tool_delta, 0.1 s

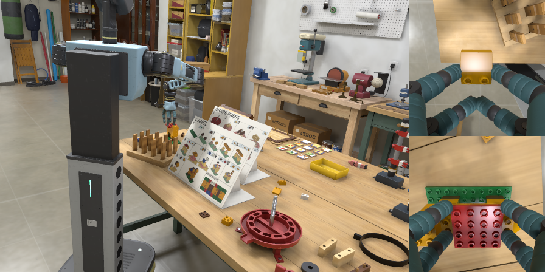R -170 611 1975, 1 100 0, -39 0 92, 48, tips 19 -32 131, 19 32 131, -19 35 130, -19 -35 130. L -407 401 1768, 0 100 0, 61 0 -79, 25, tips 19 20 131, 19 -21 131, -19 -5 126, -19 5 126. Base. Camera 1501, 2 33 94, 100 -7 0

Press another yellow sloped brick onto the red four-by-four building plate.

R499500459500500500499t500500500i500499500m500496501r500504501 L500500500500500500485t500478491i500536481m500516490r500484490 B500500500
